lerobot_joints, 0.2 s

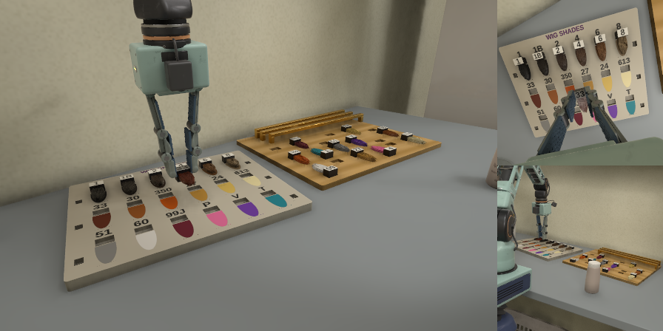R joints -27 40 -8 78 3 58 29, 595 207 84, 8 -2 -100, -18 -98 0, 23. Torso joints 351. Base. Camera 156 405 275, 73 -56 -40, -62 -78 -4
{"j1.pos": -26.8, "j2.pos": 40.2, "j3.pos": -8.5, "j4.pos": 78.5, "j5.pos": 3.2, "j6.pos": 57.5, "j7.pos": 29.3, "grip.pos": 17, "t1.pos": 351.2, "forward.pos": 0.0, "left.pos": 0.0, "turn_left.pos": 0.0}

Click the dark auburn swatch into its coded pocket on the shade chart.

{"j1.pos": -29.6, "j2.pos": 46.2, "j3.pos": -8.0, "j4.pos": 67.8, "j5.pos": 3.3, "j6.pos": 62.2, "j7.pos": 33.3, "grip.pos": 0, "t1.pos": 351.2, "forward.pos": 0.0, "left.pos": 0.0, "turn_left.pos": 0.0}
